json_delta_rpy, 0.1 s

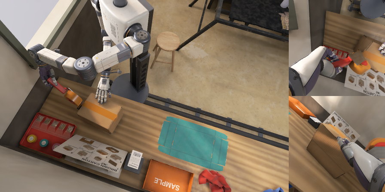R 346 183 944, 25 26 -93, 65 67 36, 29, tips 55 104 75, 27 143 97, 4 153 102, -18 145 98, -40 123 85. L 590 31 1173, 15 84 -52, -14 53 83, 16, tips 17 -30 124, 20 -62 125, 5 -60 125, -12 -52 119, -27 -56 109. Base. Camera 510 734 2241, -28 -26 -92, -79 61 6

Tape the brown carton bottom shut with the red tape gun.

{"right": {"grip": 0.15}, "left": {"position": {"x": -0.3, "y": 0.1, "z": -1.0}, "rotation": {"roll": 0.3, "pitch": 0.2, "yaw": -0.1}, "grip": 0.01, "index": {"index_x": 0.1, "index_y": -1.0, "index_z": 1.1}}}
